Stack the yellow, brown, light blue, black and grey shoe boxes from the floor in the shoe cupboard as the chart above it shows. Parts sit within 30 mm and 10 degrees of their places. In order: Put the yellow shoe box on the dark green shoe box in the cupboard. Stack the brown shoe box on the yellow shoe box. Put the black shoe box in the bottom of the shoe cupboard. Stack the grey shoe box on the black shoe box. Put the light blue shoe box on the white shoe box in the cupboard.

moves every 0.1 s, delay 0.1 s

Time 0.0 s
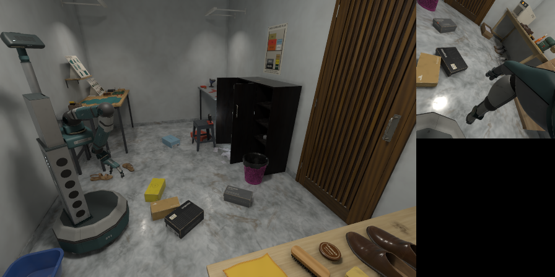C524 R324709557500600501594500467096t515488623i521606624m504606625e336579549

hold
R509499506501496503500
R523497517502491507500
R530493526503487510500
R531488531502486512500
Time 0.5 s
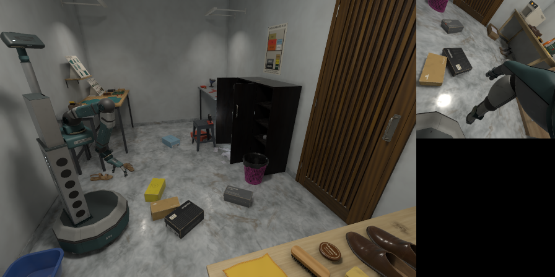C524 R330709562493600502597507476096t515488623i521606624m504606625e336574555

R529483534502486512500
R526478538501486511500
R521474540501487511500
R517470541500487511500
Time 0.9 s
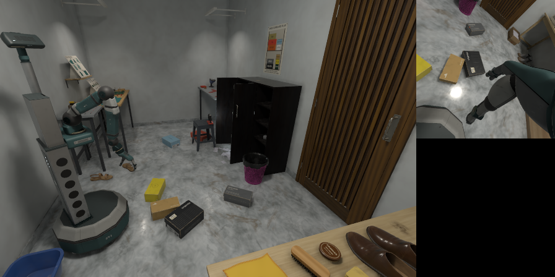C524 R341701576476597501597524497096t515488623i521606624m504606625e330557571

R513467542500487511500
R508465541499488511500
R503463540499489510500
R500462538499489509500
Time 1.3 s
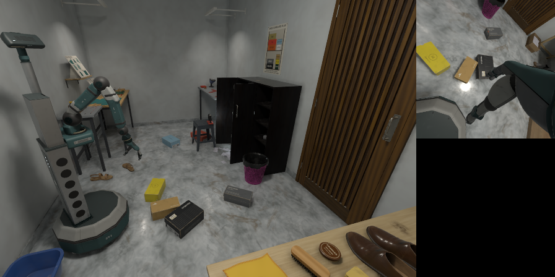C524 R345686593461592494591539514096t515488623i521606624m504606625e319543584

R496461536498489509500
R493460535498490509500
R490459533498491508500
R488459530497491508500
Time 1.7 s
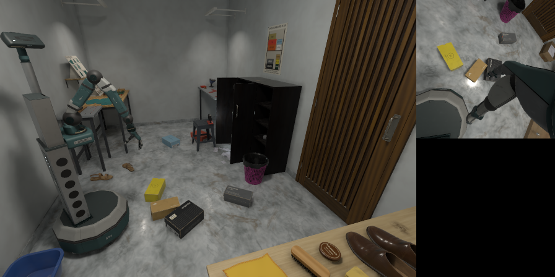C524 R343669607452586484582551527096t515488623i521606624m504606625e306533590

R485459527497490508500
R483459525497491508500
R481458523497491507500
R479457520496491507500
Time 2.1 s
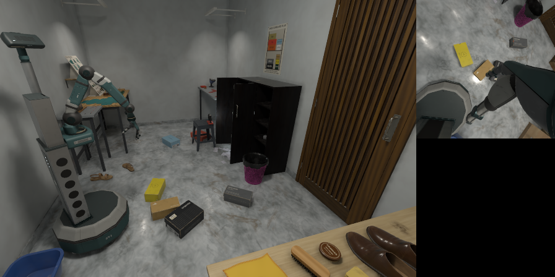C524 R336650618446580473572560535096t515488623i521606624m504606625e294526593

R478458517496492507500
R477458515496492507500
R476458513496492506500
R475458510496492506500
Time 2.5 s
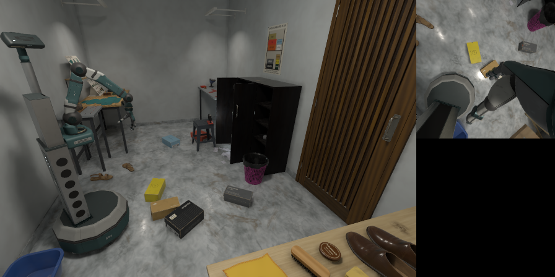C524 R326632625443573462561569540096t515488623i521606624m504606625e282521591

R481469506497494505500
R493486501498498503500
hold
hold
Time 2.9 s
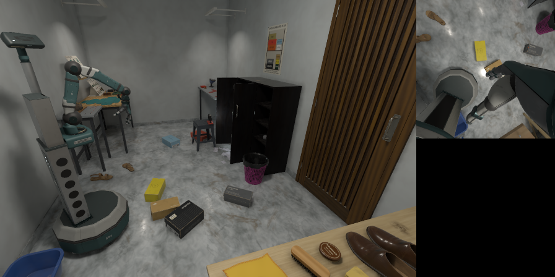C524 R319621628442568456554573542096t515488623i521606624m504606625e275519589

hold
R500500500
hold
R500502500
R500505500e500505500
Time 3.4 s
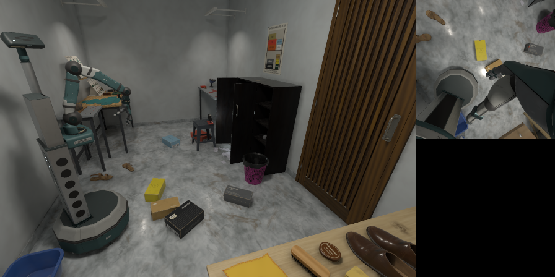C524 R319621627442568456554573541096t515488623i521606624m504606625e276519589

R500508500e499509499
R500511500e499513499
R500514500e500515500
R500518500e500518500
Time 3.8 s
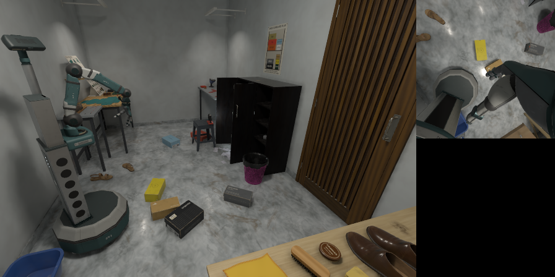C524 R319625627442568456554573541096t515488623i521606624m504606625e276523589

R500521500e500520500
R500523500e501521501
R500526500e502521502
R500525500e501521501
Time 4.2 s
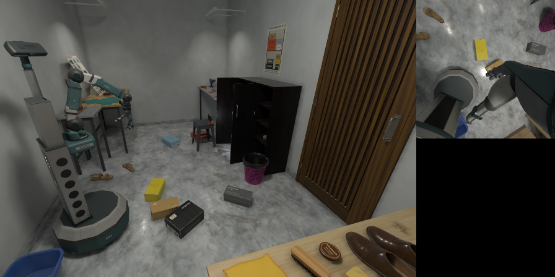C524 R319635627442568456554573541096t515488623i521606624m504606625e276531589

R500521500e500521500
R500520500e499521500
R500521500e499521500
R500521500e500521500
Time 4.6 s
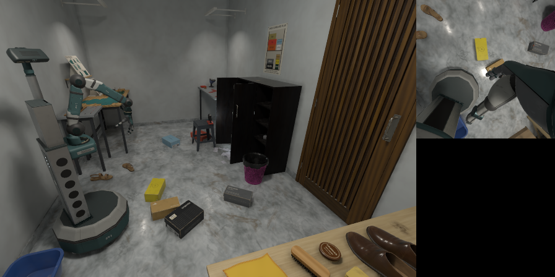C524 R319645627442568456554573541096t515488623i521606624m504606625e276540590

R500521500e500520500
R500520500e500520500
R500520500e500520500
R500520500e499520500
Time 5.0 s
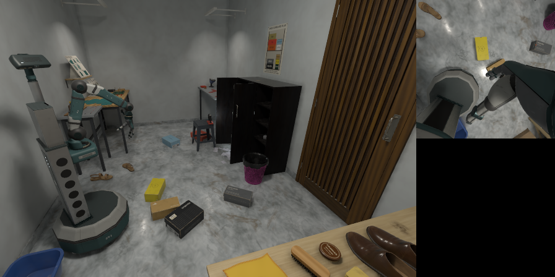C524 R319655627442568456554573541096t515488623i521606624m504606625e276551590

R500519500e499520499
R500519500e499520499
R500521500e500521500
R500521500e500521500
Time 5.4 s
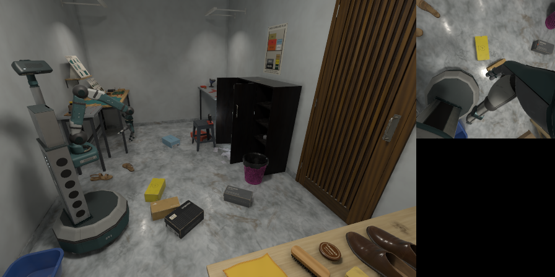C524 R319662627442568456554573541096t515488623i521606624m504606625e276558590

R500520500e500521500
R500521500e500521500
R500522500e500521500
R500521500e500521500
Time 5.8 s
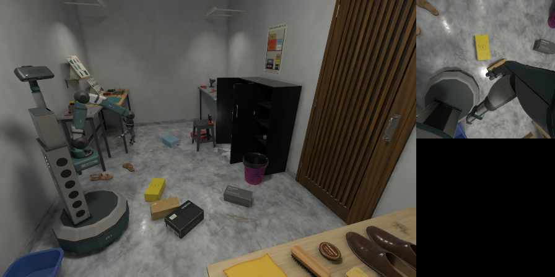C524 R319673627442568456554573541096t515488623i521606624m504606625e276569590

R500519500e499520499
R500521500e500521500
R500521500e500521500
R500520500e500521500
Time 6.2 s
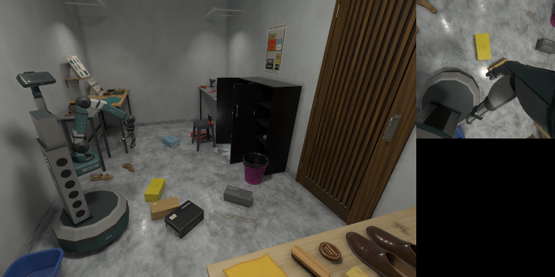C524 R319682627442568456554573541096t515488623i521606624m504606625e276578590

R500520500e500521500
R500522500e500521500
R500521500e500521500
R500520500e500521500
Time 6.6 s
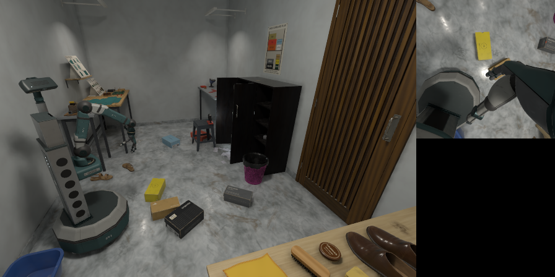C524 R319690627442568456554573541096t515488623i521606624m504606625e276585590

R500521500e500521500
R500521500e500521500
R500521500e500521500
R500520500e500521500
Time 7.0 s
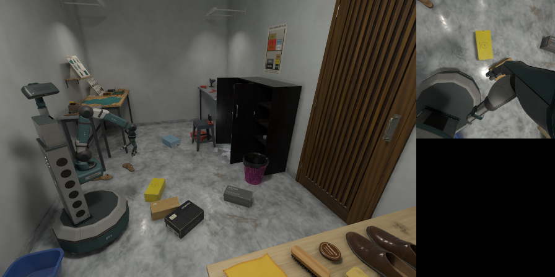C524 R319699627442568456554573541096t515488623i521606624m504606625e276594590

R500521500e500521500
R500521500e500521500
R500522500e500521500
R500521500e500521500
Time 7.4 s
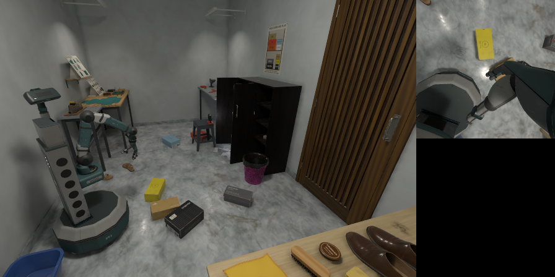C524 R319708627442568456554573541096t515488623i521606624m504606625e276603590

R500520500e500521500
R500519500e499520499
R500517500e498520499
R500514500e497519498
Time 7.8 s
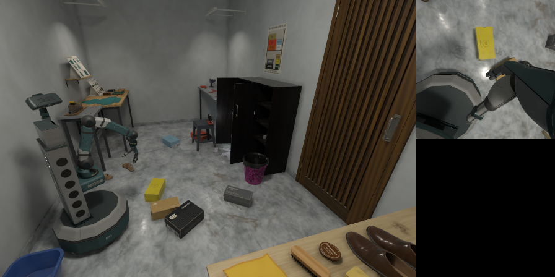C524 R319717627442568456554573541096t515488623i521606624m504606625e276615589

R500511500e498515499
R500508500e500509500
R500505500e500504500
hold
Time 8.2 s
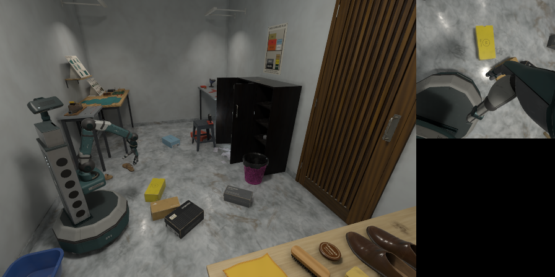C524 R319721627442568456554573541096t515488623i521606624m504606625e275619589

hold
hold
R500502500
R500506500e500505500
R500512500e500512500
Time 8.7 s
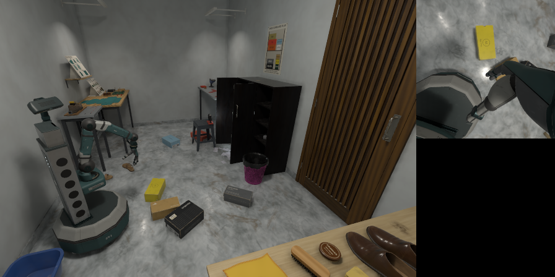C524 R319722627442568456554573541096t515488623i521606624m504606625e276619589

R500518500e500518500
R500523500e501521501
R500526500e502522501
R500525500e502522501
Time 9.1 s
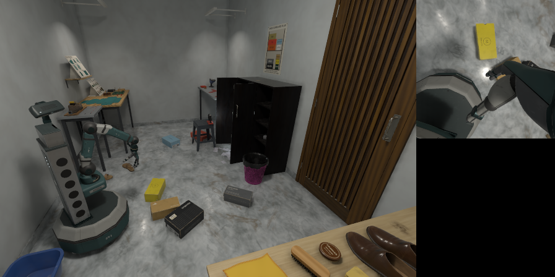C524 R319730627442568456554573541096t515488623i521606624m504606625e276626589

R500522500e500521500
R500521500e500521500
R500521500e500521500
R500521500e500521500
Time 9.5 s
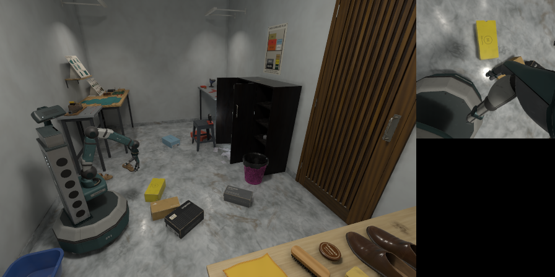C524 R319740627442568456554573541096t515488623i521606624m504606625e276635590

R500520500e499521499
R500521500e500521500
R500521500e500520500
R500520500e500520500
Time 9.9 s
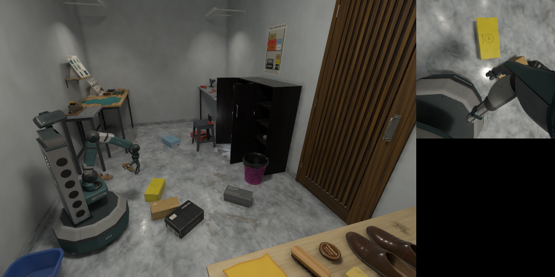C524 R319749627442568456554573541096t515488623i521606624m504606625e276645590

R500520500e500520500
R500519500e499520499
R500515500e497520498
R500508500e497514498
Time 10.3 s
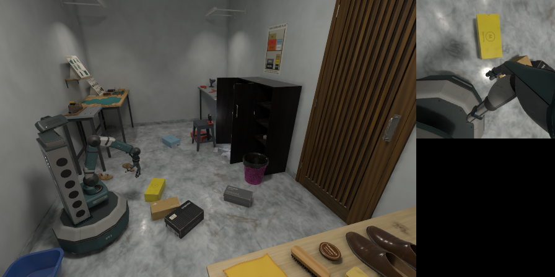C524 R319758627442568456554573541096t515488623i521606624m504606625e276653590

hold
hold
hold
hold
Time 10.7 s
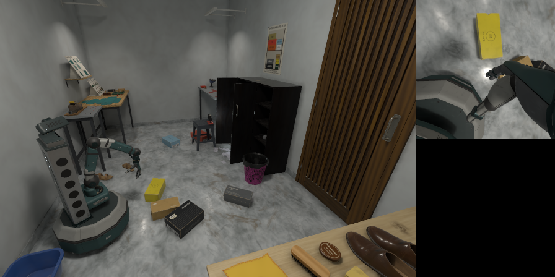C524 R319759627442568456554573541096t515488623i521606624m504606625e275657589

hold
Rt500499500i500501500
Rt500494498i500507497m500504498
Rt500486493i500516491m500512493
Rt500481488i500518488m500515490
Rt502482486i500518486m500515488
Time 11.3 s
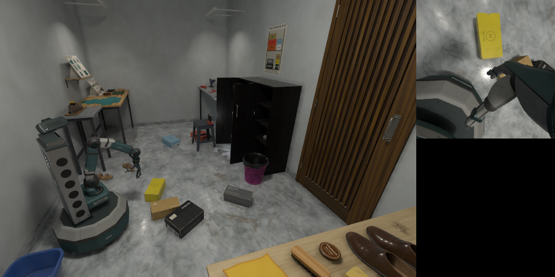C524 R319759627442568456554573541096t515478619i521615620m504614621e276657589

Rt499489490m500513490
Rt500495495i500506493m500509493
Rt498499498
Rt500500499i500501499
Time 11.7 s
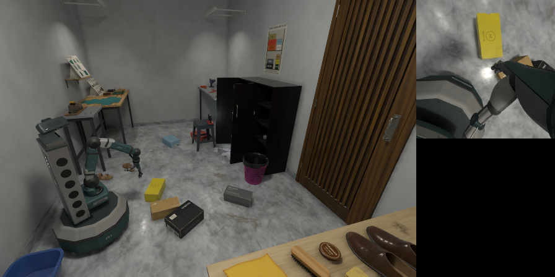C524 R319759627442568456554573541096t515464607i521629608m504630609e276657589

R502510500502500498500
R506529500505501493500
R509544499508502490500
R510550499509502488500
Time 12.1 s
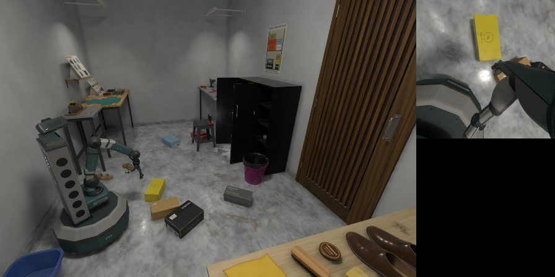C524 R321767628446574460559568544096t515464606i521630607m504630608e276657590

R509551499509502488500
R509550499509502488500
R509550499509502487500
R509551498509502487500
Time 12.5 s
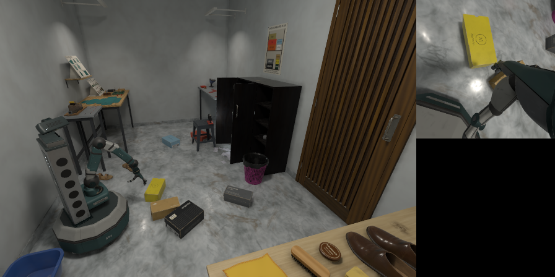C524 R326789628458586471570551549096t515464606i521630607m504631608e283660593

R509551498508502488500
R509551498508502488500
R508550498507502490500
R505548499505501492500
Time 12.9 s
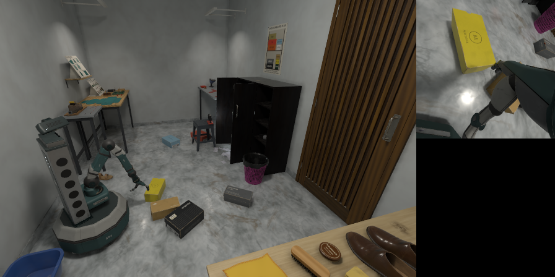C524 R330811628473595482579533552096t515464606i521630607m504631608e297668601

R504547500504500494500
R503545500503500496500
R501544500502500497500
R500543500
